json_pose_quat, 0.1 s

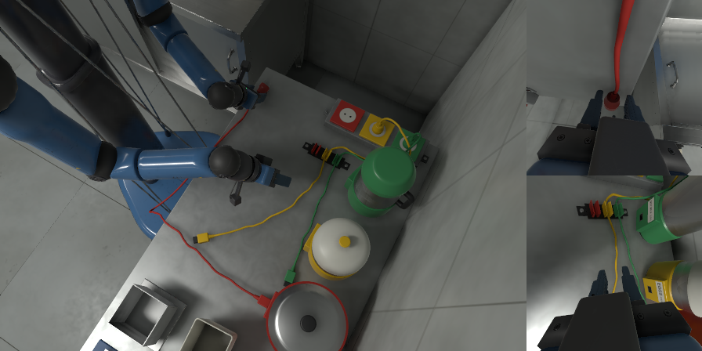R 528 35 101, 50 36 -79, 85 -4 52, 28. L 301 273 28, 9 62 -78, -99 14 0, 40. Base. Camera 701 -285 1174, -20 27 -94, 86 51 -4
{"right": {"position": [0.528, 0.035, 0.101], "rotation": [0.061, 0.648, 0.689, 0.319], "gripper": 0.028}, "left": {"position": [0.301, 0.273, 0.028], "rotation": [0.251, -0.619, 0.712, 0.216], "gripper": 0.040}, "base": [0.000, 0.000, 0.000]}

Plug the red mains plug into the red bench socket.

{"left": {"position": [0.301, 0.280, 0.020], "rotation": [0.252, -0.616, 0.714, 0.215]}}
